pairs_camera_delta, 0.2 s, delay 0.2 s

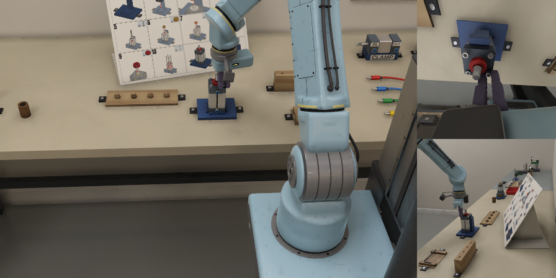R 38 -149 1380, -1 75 66, 94 -21 26, 8. Camera 901, 1 -75 -66

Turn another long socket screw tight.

position x=+2 y=+1 z=-1 rotation rx=+0.2 ry=-25.0 rz=-22.4 grip=+14
